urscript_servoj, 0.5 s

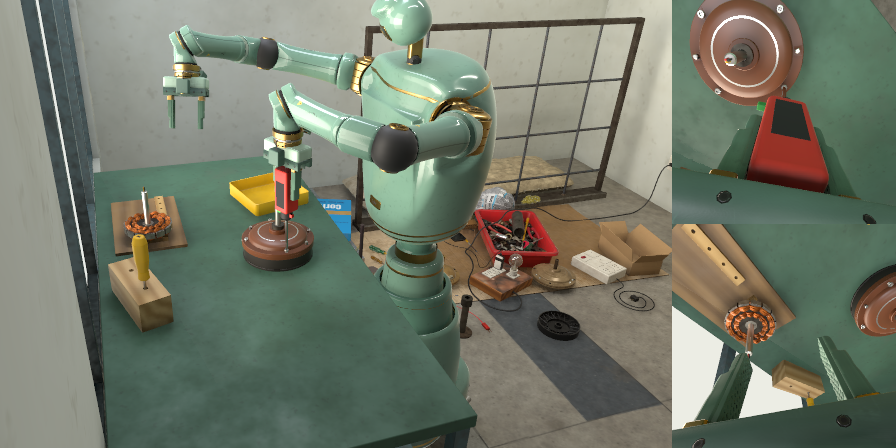R joints 106 40 -84 70 137 -105 1, 606 -237 277, 15 32 -94, -89 45 1, 63. L joints 107 33 -90 105 135 -113 133, 458 120 215, 1 0 -100, -40 92 -1, 42. Torso joints 330. Base. Camera 931 1362 842, -39 -79 -47, -91 42 4
servoj([1.8564, 0.6977, -1.4654, 1.2167, 2.3938, -1.8270, 0.0225]) # right
rq_move(108) # right
servoj([1.8589, 0.5706, -1.5691, 1.8264, 2.3609, -1.9751, 2.3223]) # left
rq_move(158) # left
set_torso([0.330])
set_base([0.000, 0.000, 0.0000])

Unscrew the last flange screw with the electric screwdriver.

servoj([1.8563, 0.6958, -1.4655, 1.2138, 2.3937, -1.8273, 0.0217]) # right
servoj([1.8513, 0.5742, -1.5702, 1.8310, 2.3521, -1.9700, 2.3207]) # left
rq_move(182) # left
